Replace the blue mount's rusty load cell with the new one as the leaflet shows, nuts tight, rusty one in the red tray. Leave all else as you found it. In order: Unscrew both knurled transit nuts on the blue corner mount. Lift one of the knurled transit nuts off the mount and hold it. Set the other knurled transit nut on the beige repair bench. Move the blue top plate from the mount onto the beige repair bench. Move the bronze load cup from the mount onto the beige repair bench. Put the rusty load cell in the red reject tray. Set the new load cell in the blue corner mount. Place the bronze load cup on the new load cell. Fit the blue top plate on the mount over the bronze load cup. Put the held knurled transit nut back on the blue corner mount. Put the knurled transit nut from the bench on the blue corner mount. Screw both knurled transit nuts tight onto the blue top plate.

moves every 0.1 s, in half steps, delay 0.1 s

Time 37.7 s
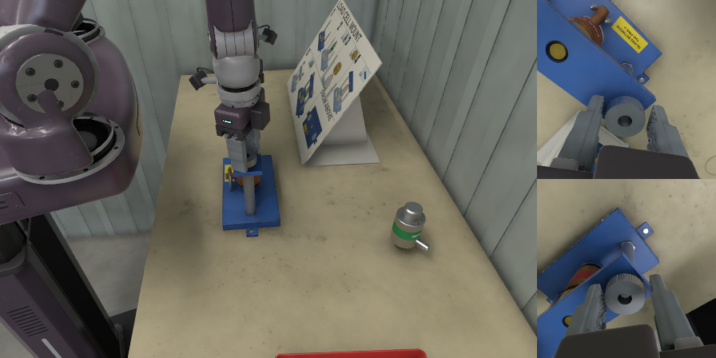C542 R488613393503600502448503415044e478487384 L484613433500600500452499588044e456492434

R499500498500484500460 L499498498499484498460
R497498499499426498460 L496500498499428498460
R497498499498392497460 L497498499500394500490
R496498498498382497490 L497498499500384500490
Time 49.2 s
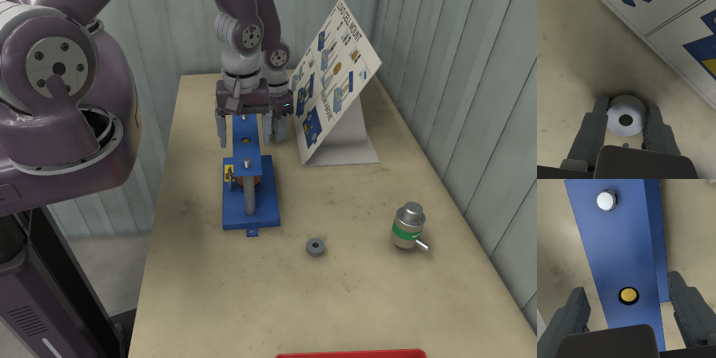C542 R486618414499600503600501508076e476493399 L501651464500600500557500418035e473530456

R502498499e483508492
Re483506492
Re483508492
Re483508492
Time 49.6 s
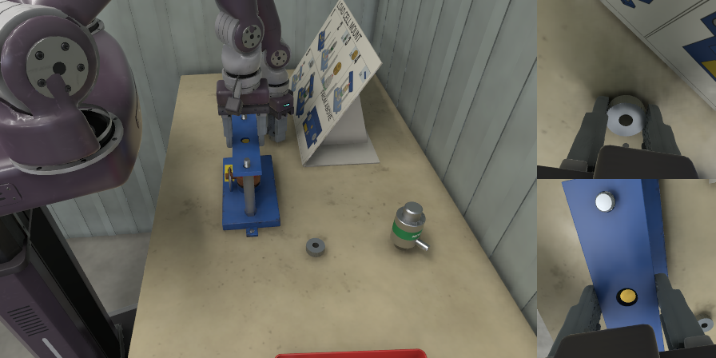C542 R486618414499600503600501508054e476493399 L501651464500600500557500418035e473530456

Re483508492
Re483508492
Re483508492
Re483508492
Re483508492
Re483508492
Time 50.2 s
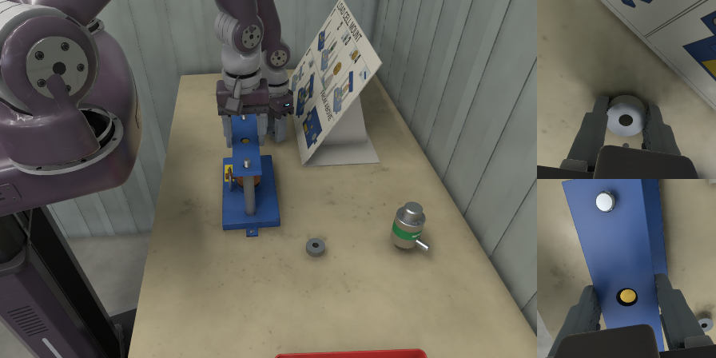C542 R486618414499600503600501508054e476493399 L501651464500600500557500418035e473530456

R499492498e481504489 L499498498
R501472497492500496500
R503448498491500494500e460470469
R512432499e457462457
R524438493487500494500e464478452
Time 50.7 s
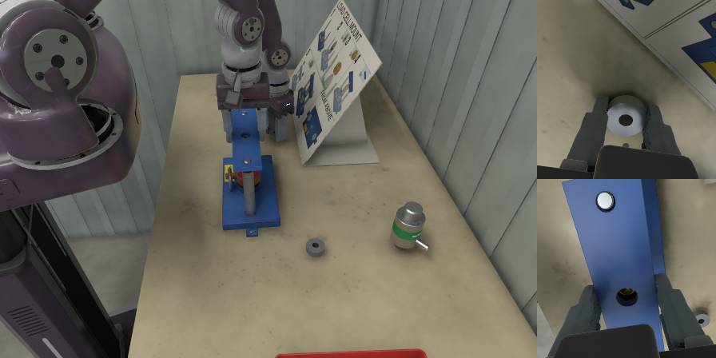C542 R486612414499600505600500508054e475488396 L501652464500600500557500418035e473530456

R563460487e494498458
R603480478e526520456
R642504468e556544454
R678532461e586570453
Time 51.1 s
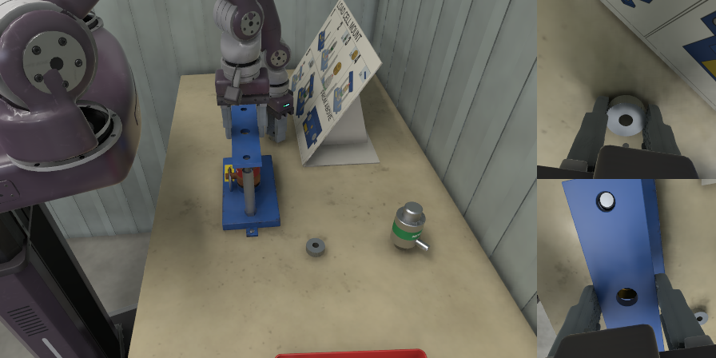C542 R486612413499600504600501508054e475488396 L501652464500600500557500418035e473530456

R709564453e615604453
R733602446e640638455
R750646442487500494500e663678459
R760692440e679718463
R764734438
R763770436e699788474
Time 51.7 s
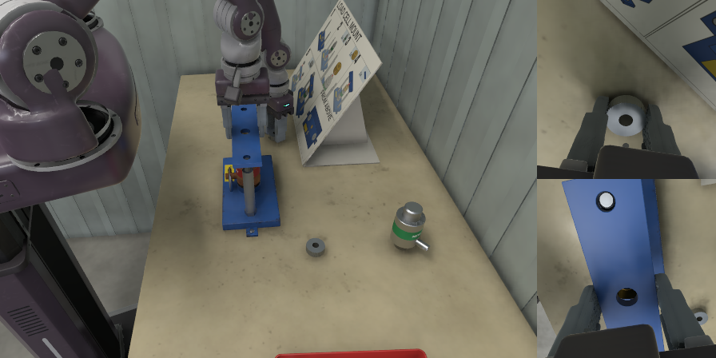C542 R487613413498600504600502508053e476489396 L501652464500600500557500418035e474531456

R499496496499500498500
hold
R499494498500500500500
hold
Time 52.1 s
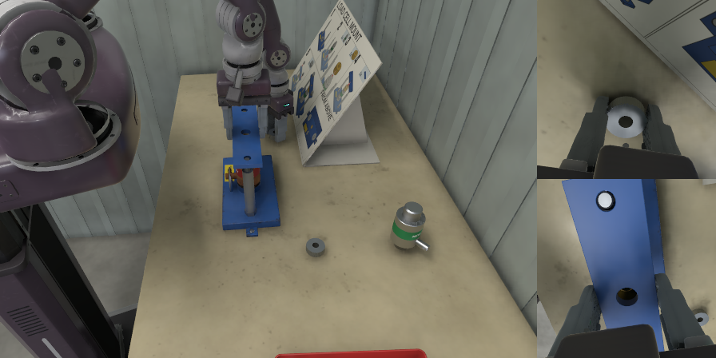C542 R487613413498600504600502508054e476489396 L501652464500600500557500418035e473530456

hold
L499498498
R501488497
R501480497e501482497 Le503502501
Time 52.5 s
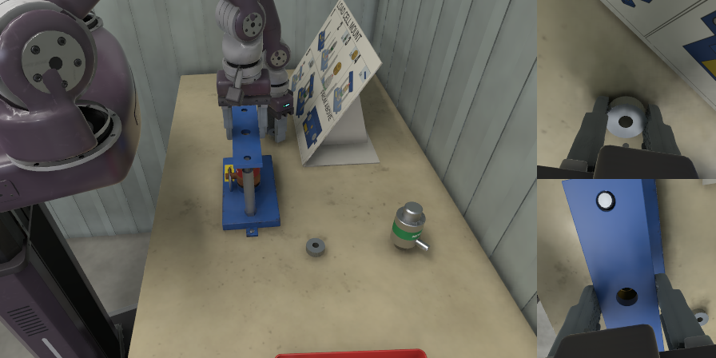C542 R487613413498600504600501508054e476488396 L501652464500600500557500418035e473530456

R499470498e502474499 L499498498e503500501
R499464498e500468500 Le504500502
R498462497e501464497 Le503502501
R498458497e501460497 Le503500501
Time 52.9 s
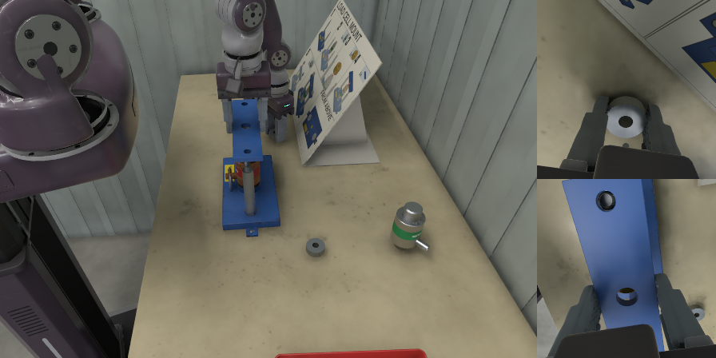C542 R487607413498600504600501508054e476482396 L501652464500600500557500418035e474530456

R496456498e502460499 Le503500501
R496458498e502460499 Le501500502
R498460497e502464499 Le500500500
R499466498e501470497 Le500500500
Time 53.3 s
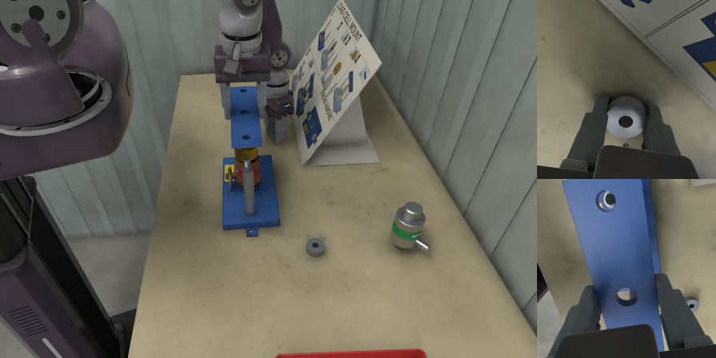C542 R487600413499600504600501508054e476476396 L501652464500600500557500418035e474530456

R499472498e501476497 L499496498e500500500
R496482498 L499494498
R496488498 L499494498
hold
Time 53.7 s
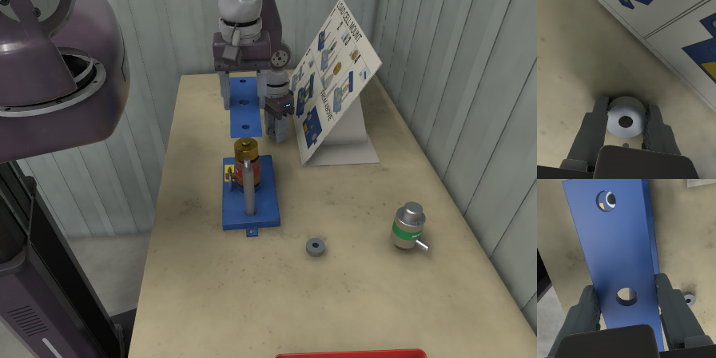C542 R487595413498600504600501508054e476471396 L501652464500600500557500418035e474530456

hold
hold
R516496487504500502500
R535498477505500504500
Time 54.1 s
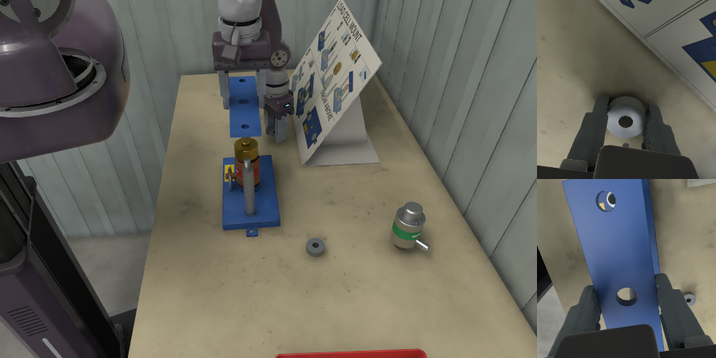C542 R488595413498600505600502509054e477471395 L501652464500600500557500418035e474530456

R558500464506500506500
R572502452507500503500
R582502446507502503500
R582502446
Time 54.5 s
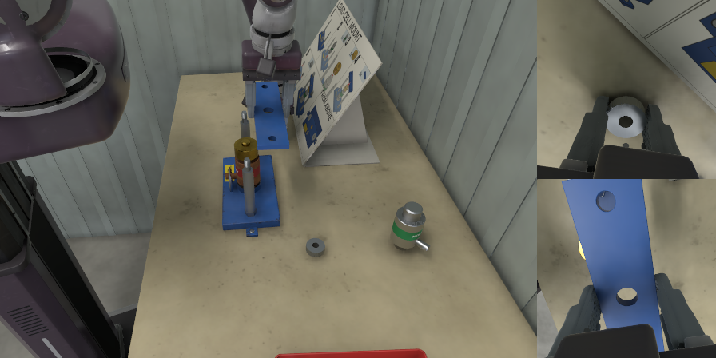C542 R501596406495599509599505509054e485473388 L501652464500600500557500418035e474530456

R573502451503500501500
R558500461
R533498478
R512494492
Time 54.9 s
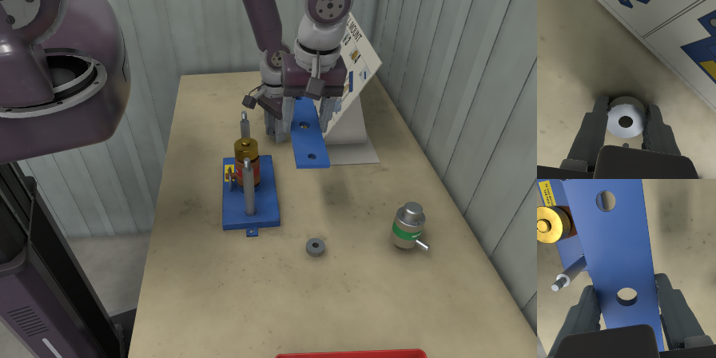C542 R516598397493599511599506509054e495476378 L501652464500600500557500418035e474530456

hold
hold
hold
R497494499
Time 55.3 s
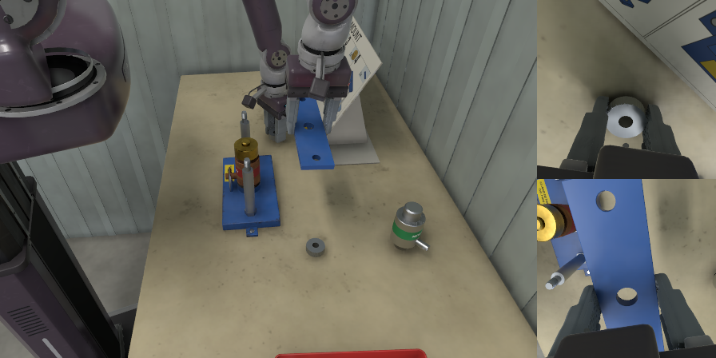C542 R516598396494599510599505509054e496477378 L501652464500600500557500418035e474530456

hold
R497494499
R498496504506502494500
R501500509512502485500
R503500508512502482500
R502500503509500482500
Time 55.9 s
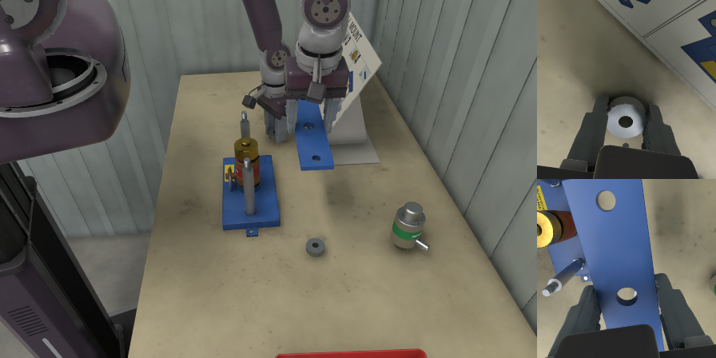C542 R517599398501599516600498508054e496477378 L501652464500600500557500418035e474530456

R500502500508500483500
R497504499509502482500
R498504501509502482500
R498506501499502481500
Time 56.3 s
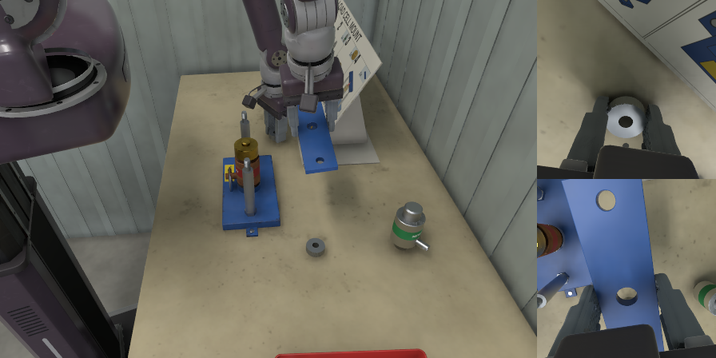C542 R519600399513596523599485506054e494478377 L501652464500600500557500418035e474530456

R499508503488502486500
R499508506483502489500
R500506507483502489500
R499504506482502488500
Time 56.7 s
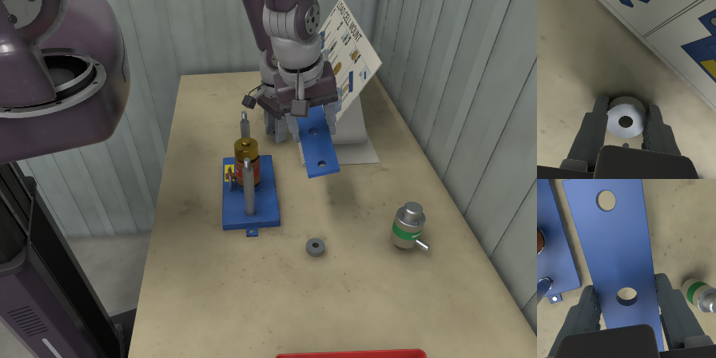C542 R520603400522596515597477506054e483485376 L501652464500600500557500418035e474530456

R499504506481504486500
R501506509487502499500
R497512517495500518500
R499514517497500524500
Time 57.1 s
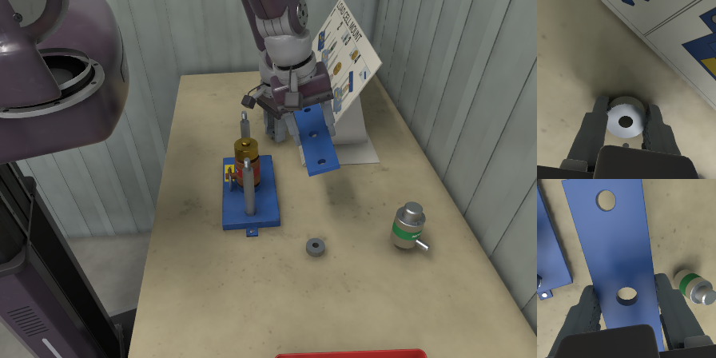C542 R520606402524597504597476508054e477493378 L501651464500600500557500418035e474530456

R498514516497500524500
R494512513497500524500
R492512513497500524500
R494506509498500516500
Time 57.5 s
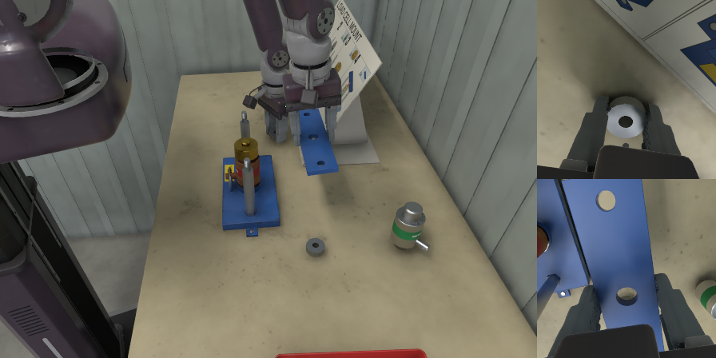C542 R520611405505600501600495508054e485497382 L501652464500600500557500418035e474530456

R498498504500500507500
hold
Re577450555
hold
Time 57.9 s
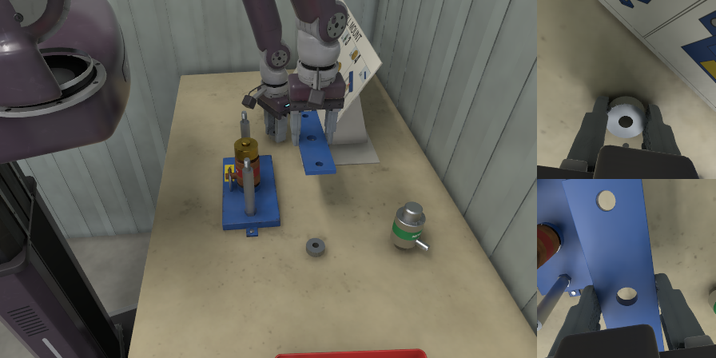C542 R519612406499600500600501508054e486498382 L501652464500600500557500418035e474530456

Re577450555
Re577450555
R498494497
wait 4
R497498499 L497496499
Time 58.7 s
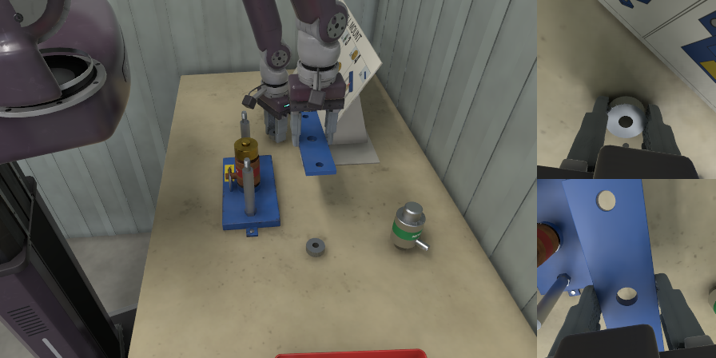C542 R519612406500600500600500508054e486498382 L501652464500600500557500418035e474530456

R497504499e500510500 Le500500500
R497510499e497518499 Le503500501
R499514498e497522499 Le503502501
R499520498e501526502 Le500502500
